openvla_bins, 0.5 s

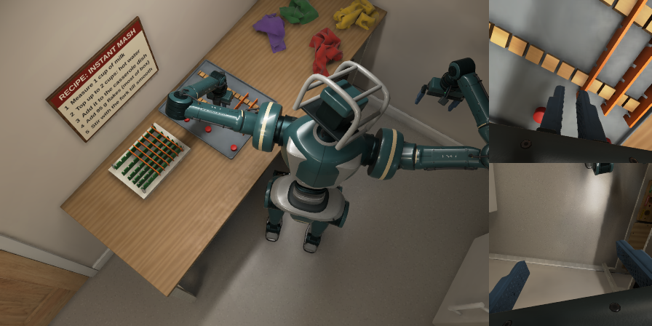R 710 -221 1405, 3 40 91, -96 -24 14, 110. L -106 -261 1744, 3 40 92, 93 32 -17, 17. Base. Camera 2379, -3 -40 -91

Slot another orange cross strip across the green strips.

128 128 128 128 128 128 255 184 100 156 129 147 173 39 128 128 128
